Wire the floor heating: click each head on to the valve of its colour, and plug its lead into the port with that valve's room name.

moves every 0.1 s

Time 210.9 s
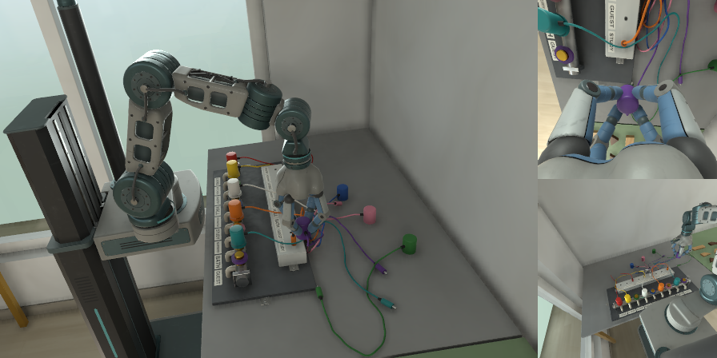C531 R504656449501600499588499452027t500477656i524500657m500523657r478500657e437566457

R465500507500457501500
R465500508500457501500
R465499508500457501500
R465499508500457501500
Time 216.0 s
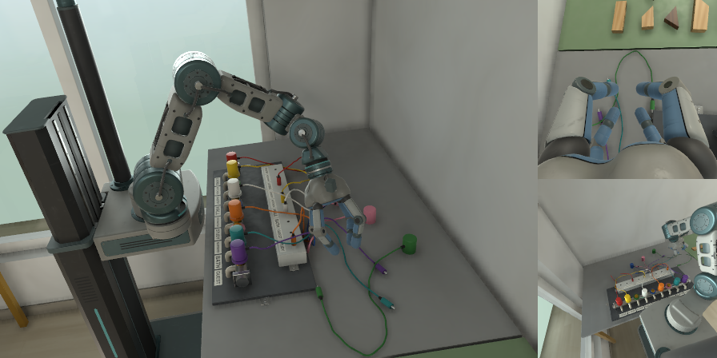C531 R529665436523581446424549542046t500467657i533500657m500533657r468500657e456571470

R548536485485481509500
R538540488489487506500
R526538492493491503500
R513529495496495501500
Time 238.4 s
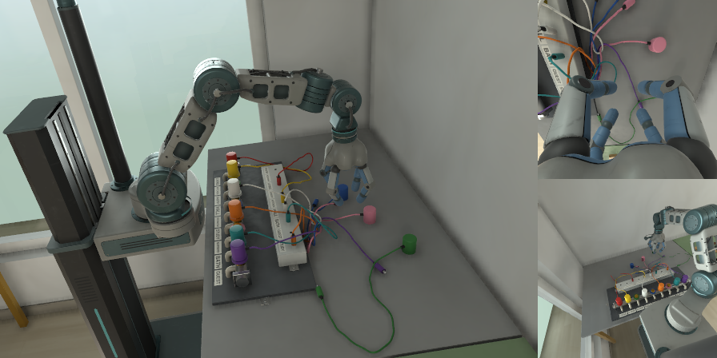C531 R539660481504600501570498428054t500464657i536500658m500537658r463500657e467577470

R536500487501543501500
R536501487501542501500
R536504487500541501500e534522502
R537508487500539501500
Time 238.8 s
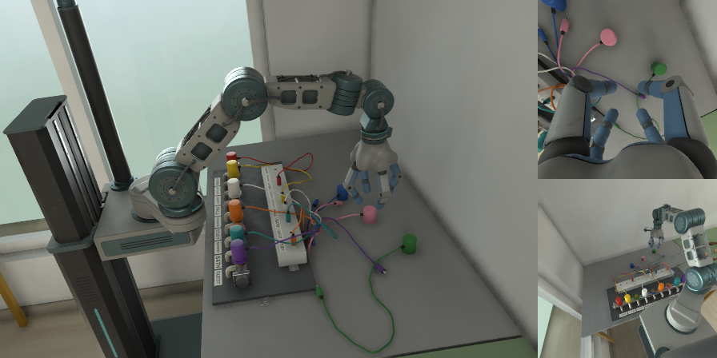C531 R554660476501600500515500401054t500464657i536500658m500537658r463500657e482584471

R540517486500535500500
R541526486500529500500
R536532488500521500500
R528533490499515500500
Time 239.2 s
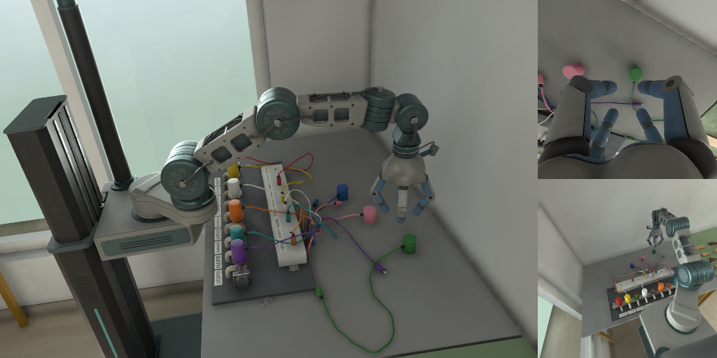C531 R570670471499600501472500404054t500464657i536500658m500537658r463500657e499598473

R517527494499508499500
R508518498499503499500
R502508499500501499500
hold
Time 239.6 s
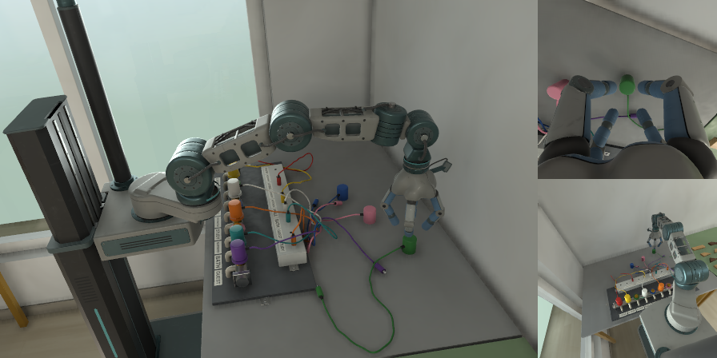C531 R575678469500600500464500407054t500464657i536500658m500537658r463500657e504605474

hold
hold
R501504500
R501509500
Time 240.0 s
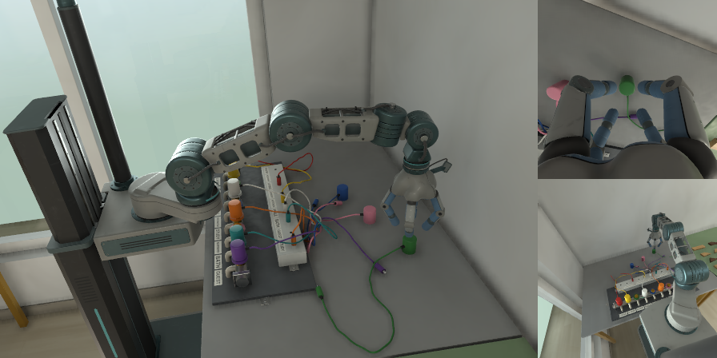C531 R575678469500600500464500407054t500464657i536500658m500537658r463500657e504606474

R501517501
R501522501
R501524501e502512499
R500523501e501512498
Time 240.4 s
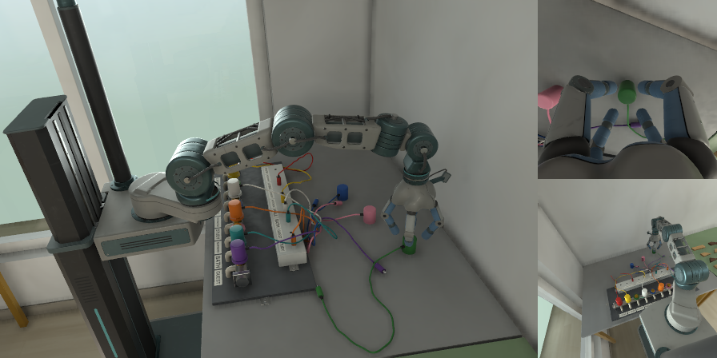C531 R576687469500600500464500407054t500464657i536500658m500537658r463500657e505609474

R500517500
R500511500
R500505500
R500502500
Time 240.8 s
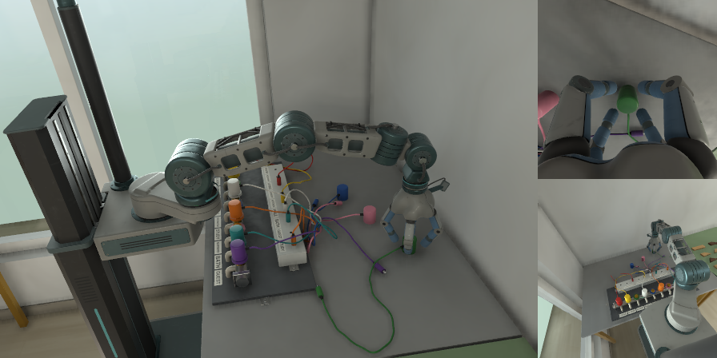C531 R576692470500600500464500407054t500464657i536500658m500537658r463500657e505612474

hold
hold
Rt500505500i495500500m500494500r505500500
hold
Rt500505500i495500500m500494500r505500500
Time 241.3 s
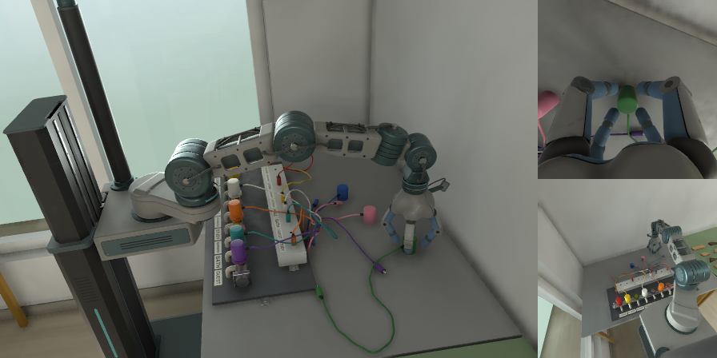C531 R576692470500600500464500407047t500467657i533500658m500533658r467500657e505612474

Rt500505500i494500500m500494500r505500500
Rt500505500i495500500m500494500r505500500
Rt500505500i495500500m500494500r505500500
Rt500505500i494500500m500494500r505500500
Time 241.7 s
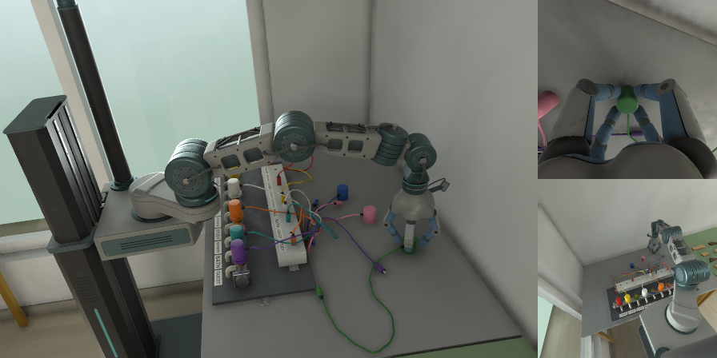C531 R576692469500600500464500407034t500473657i527500658m500526658r472500657e505612474

Rt500505500i495500500m500494500r505500500
Rt500499500i494500500m500499499r505500500
Rt500512494i481500491m500480490r518500491
Rt500525485i464500476m500462475r536500477
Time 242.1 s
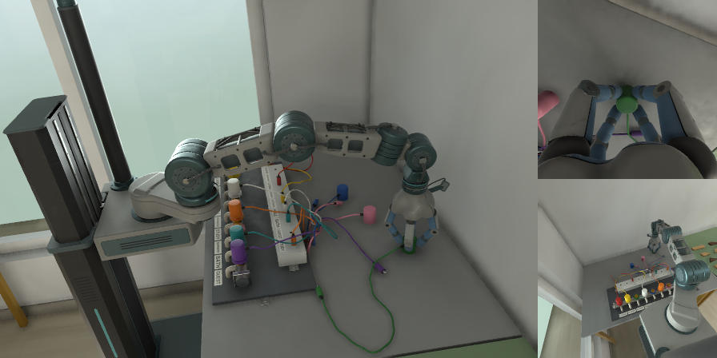C531 R576692469500600500464500407029t500476657i524500658m500524658r476500657e505612474

Rt500534479i453500462m500451462r547500463
Rt500532480
Rm500453462r545500464
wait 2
R500499500
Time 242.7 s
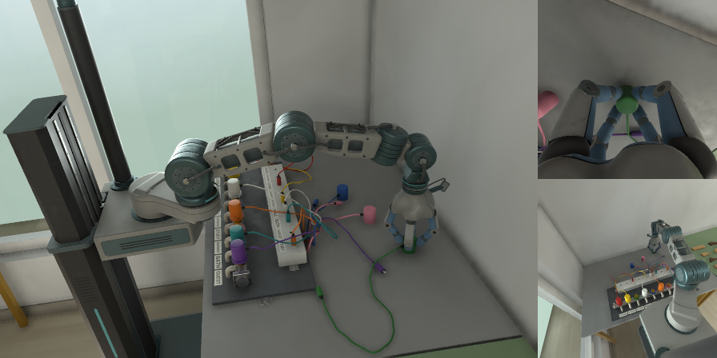C531 R576692469500600500464500407027t500477656i523500657m500523657r476500657e505612474

R500496500
R500490500
R498478501499499500500
R495466503499498500500
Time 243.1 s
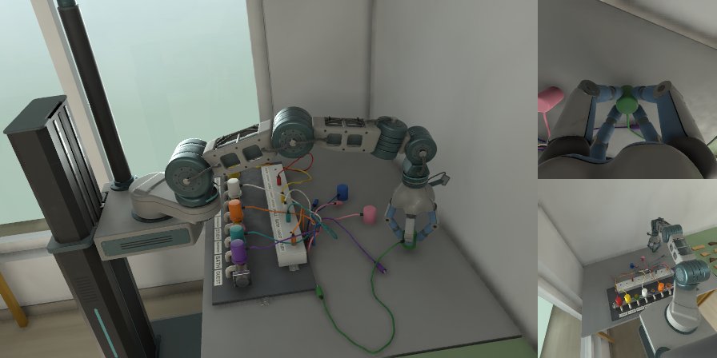C531 R575686470500600499465500406027t500477656i523500657m500523657r476500657e504610474

R490454507500495500500
R483447511500492500500
R475447517500488500500e473464502
R468451522500483501500
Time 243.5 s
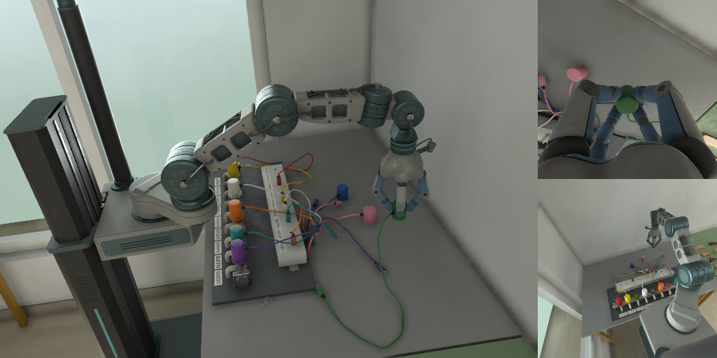C531 R567665475501600499478500402027t500477656i523500657m500523657r476500657e496595475

R461462526500477501500
R456474530500471501500
R450487534500465501500
R447495536500461501500
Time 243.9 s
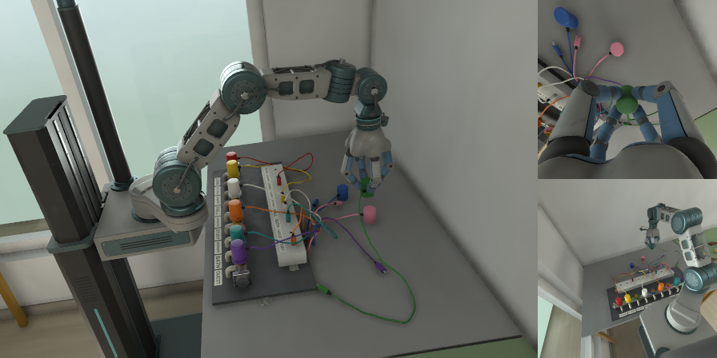C531 R547655488501600499523499403027t500477656i523500657m500523657r476500657e479581476

R445500537500459501500
R444500537501459502500
R444500537501459502500
R445500537500458501500
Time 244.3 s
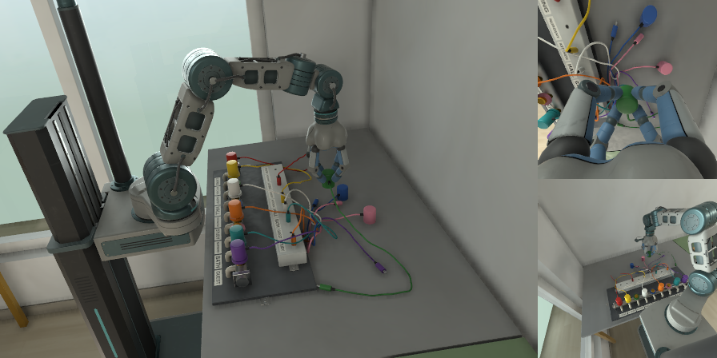C531 R524655502501600500574499432027t500477656i523500657m500523657r476500657e460572477

R445501538500458501500
R445501538500458501500
R445500537500459501500t500530481
R445500538500459502500
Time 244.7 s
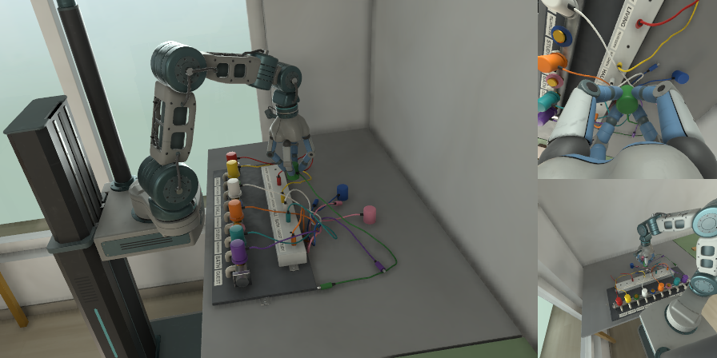C531 R500655517502600500599498487027t500477656i523500657m500523657r476500657e446566477

R445500538500459502500e478497502
R445501538500458501500
R444500537500458501500
R446501538500460501500
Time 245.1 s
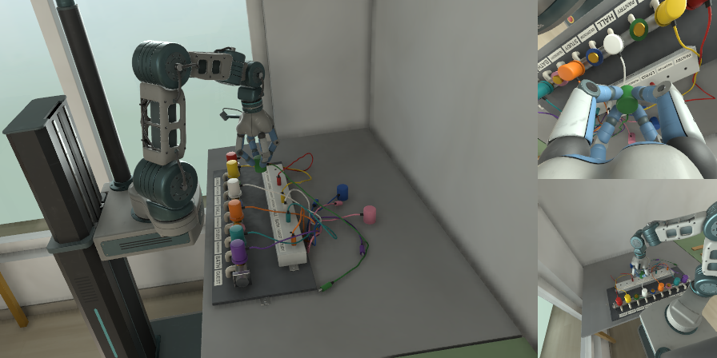C531 R476656532501600499589499546027t500477656i523500657m500523657r476500657e438565478

R449505537500464501500
R451510533500469501500
R460518527500479501500e510499515
R472524519500488501500e512500517
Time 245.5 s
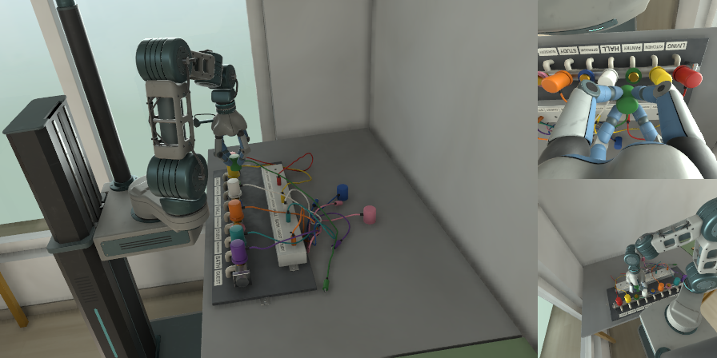C531 R457661545501600499565500576027t500477656i523500657m500523657r476500657e438564482

R485522511
R492515504
R497507501
hold
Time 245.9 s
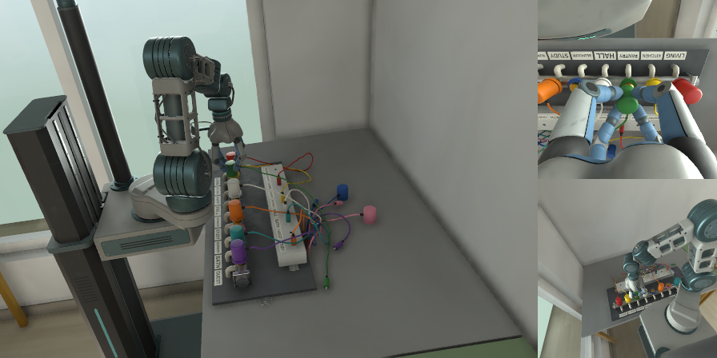C531 R454667547501600499563500578027t500477656i523500657m500523657r476500657e440564487

hold
Rt500530482i454500462m500453463
hold
hold
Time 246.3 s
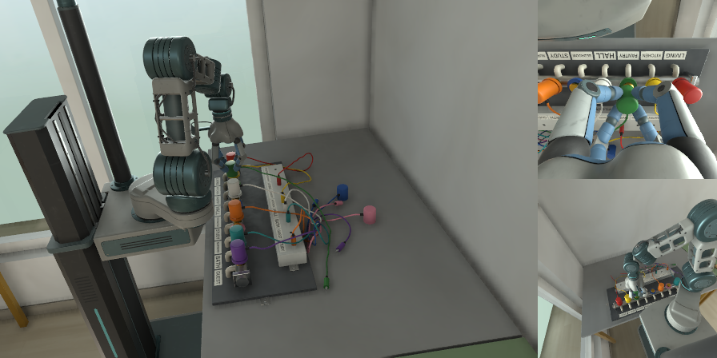C531 R454667547500600499563500578027t500477656i523500657m500523657r476500657e440564487

R500501500
R501505501500499500500
R501509501
R501512502
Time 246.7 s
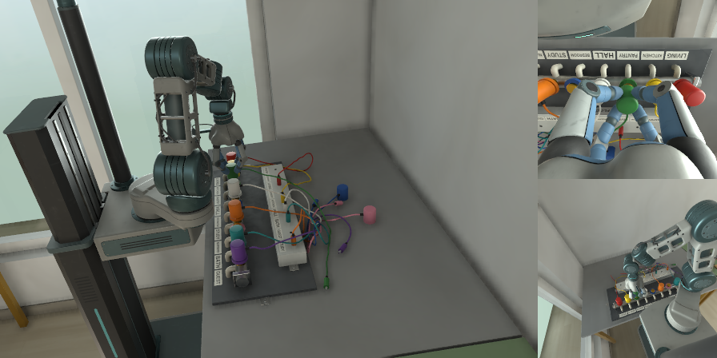C531 R455670547500600499563500578027t500477656i523500657m500523657r476500657e441565488

R500514501
R500514501
R500513500
R500512500
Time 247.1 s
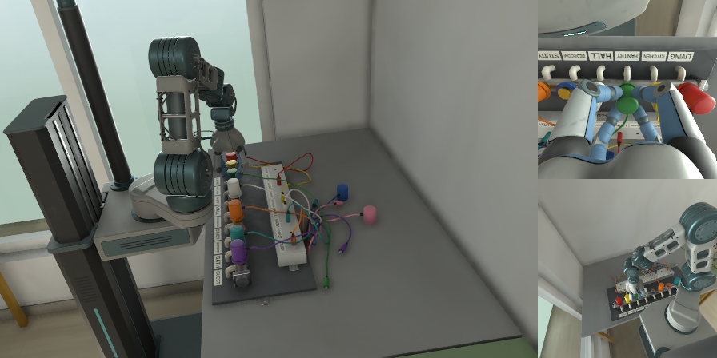C531 R455675547500600499563500578027t500477656i523500657m500523657r476500657e442566492

R500512499
R500515499t500531480i455500463
R500516500
R500517500
hold
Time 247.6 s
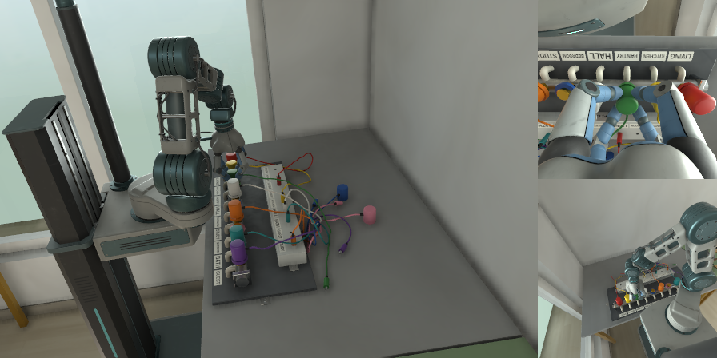C531 R455675547501600500563499578027t500477655i522500656m500523657r476500656e442566492

hold
R500514500t500517492i474500486m500473485r526500486
R500511500t500500501i500500501m500500501r500500501
R500507500t500498500i502500500m500502500r498500500
R501502500t500496500i504500500m500504500r496500500
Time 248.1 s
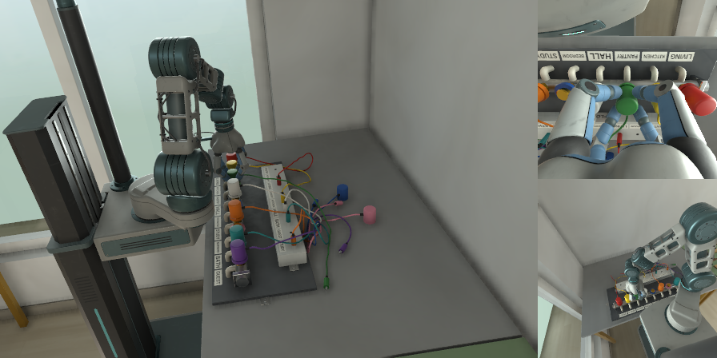C531 R455676547501600500562500578032t500474656i525500657m500525658r474500657e442566492

R501493499t500496499i504500499m500504499r497500499
R502482497
R506472491499497500500t500499500i503500500m500504500r498500500
R512467483497493501500t500499501i503500500m500504500r498500500
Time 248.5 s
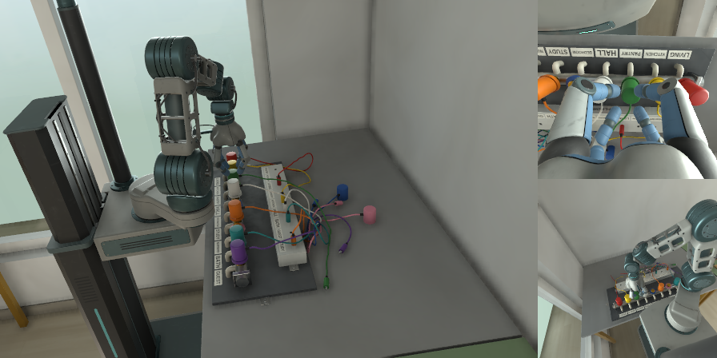C531 R457667545500600499560501580040t500471655i529500656m500529657r471500656e441565488

R520471470495488502500i503500501r497500501
R526479459493483502500t500498502
R532489451491479503500t500498501i502500501r498500501
R535497446490476504500t500498501m500501501
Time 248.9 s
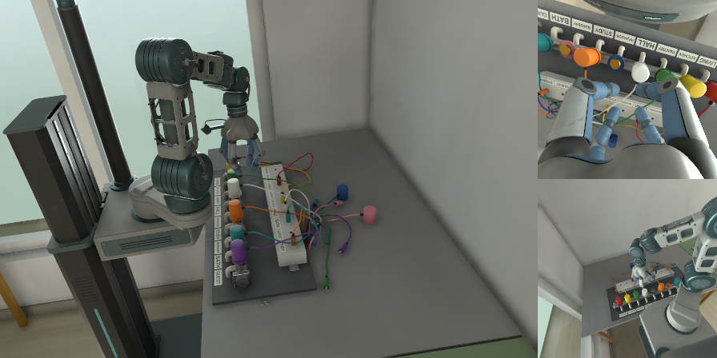C531 R469660527498599489537511592044t500469657i531500657m500532657r469500657e440563478

R536501445489475505500
R536501444489475506500r499500500
R536501444489475507500
R536501444489475508500
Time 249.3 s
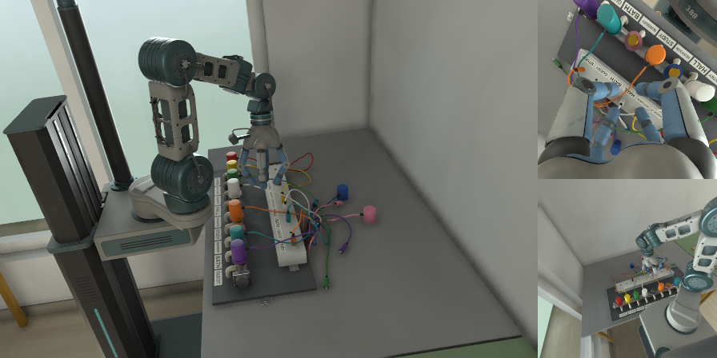C531 R484660504496596474500526597046t500468657i532500658m500533658r468500657e441563477

R536501444489475509500
R536501445490475509500
R536502445490476510500
R536504445490477510500
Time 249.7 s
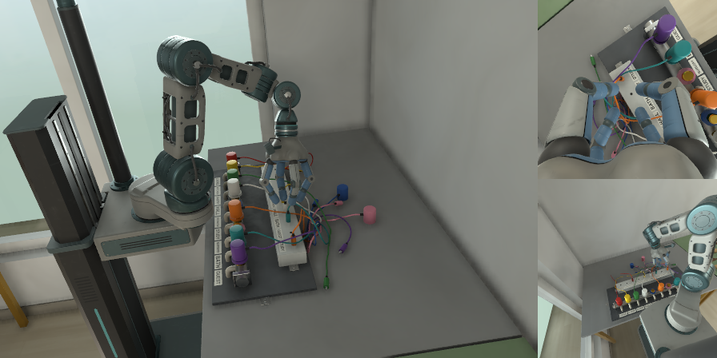C531 R500660480493591460463535586046t500468657i532500658m500533658r468500657e449565481

R535510447491480509500
R533518450492483508500
R530528453494487506500
R527536459495491504500e535522497
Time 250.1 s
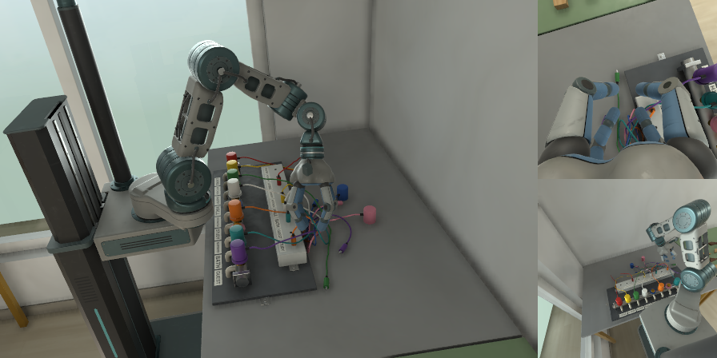C531 R514669460492586450441537572046t500468657i532500658m500532658r468500657e463570484

R520539468497494502500
R514537478498496501500
R508528489
R504518497
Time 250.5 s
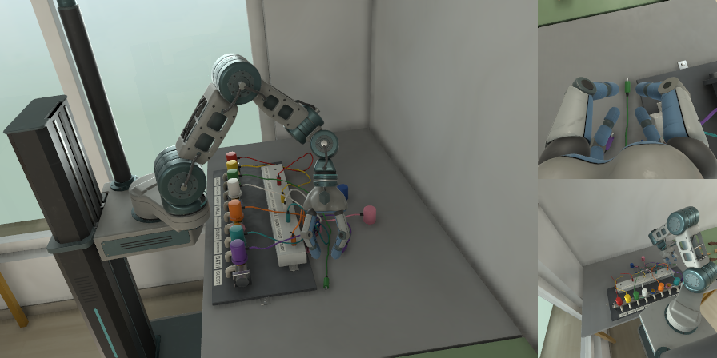C531 R519682453493585448437537569046t500468657i532500658m500532658r468500657e475578483

R500508499
R500503500
R500501500
hold
R500501500t500505500i496500500m500495500r504500500
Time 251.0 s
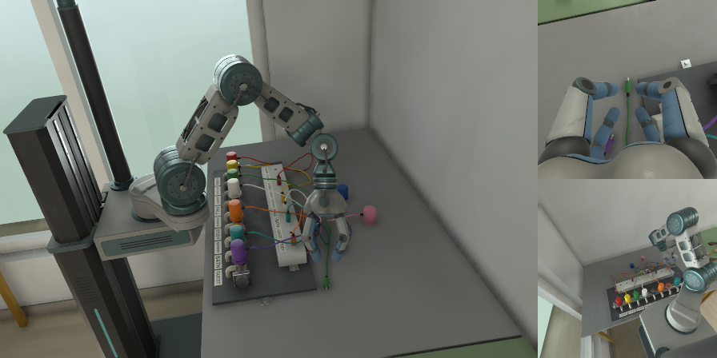C531 R519684452493585448438537569046t500468657i532500658m500532658r468500657e476579483

R500507500
R499515499i496500500r504500500
R499523499t500507497i489500496m500489495r510500496
R499526499500501500500t500501500i499500500m500499500r501500500
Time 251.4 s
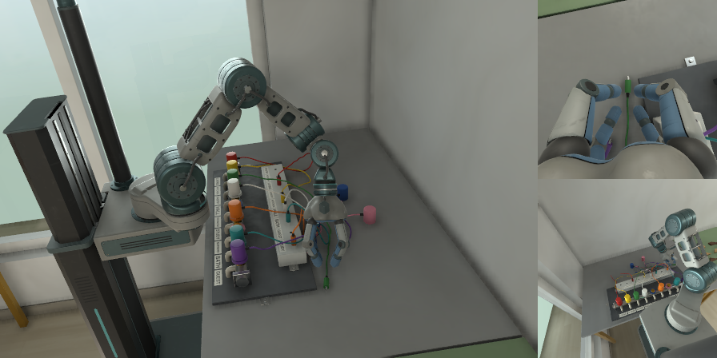C531 R519689452493585448438537569033t500474657i526500657m500526657r473500657e479581484

R500521500t500499501
R500513500m500505502r497500502
Rm500504501
Rt500499500
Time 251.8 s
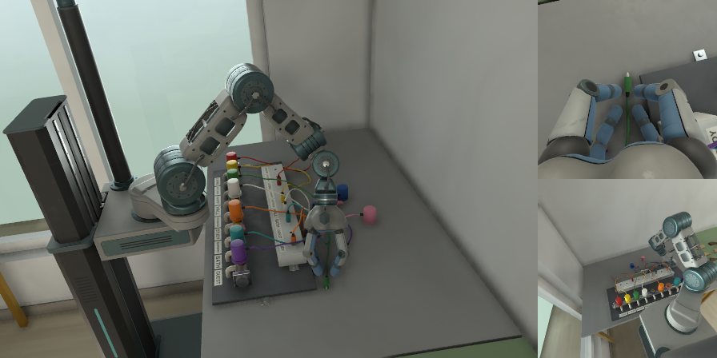C531 R519695452493585448438537569033t500473658i527500657m500525657r474500657e482584484

Rm500504501r498500501
hold
Rm500505502
R499502500t500505500i495500500m500498501r503500501
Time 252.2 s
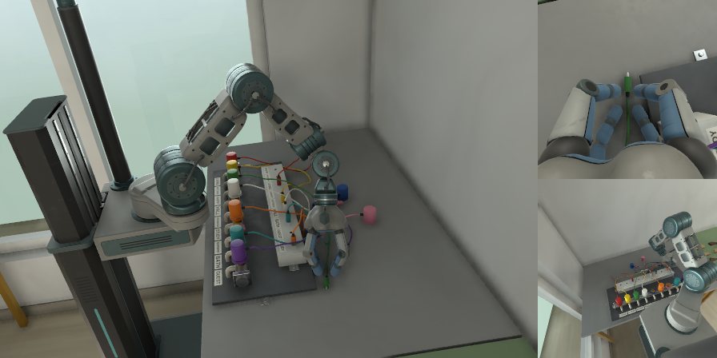C531 R519695452493585448438537569034t500473658i527500657m500526657r474500657e482584484

R499504500m500497501
R500506500t500506500i495500500m500497501r503500501
Rt500506500i495500500m500497501r503500501
R500504499t500506500i495500500m500497501r502500501
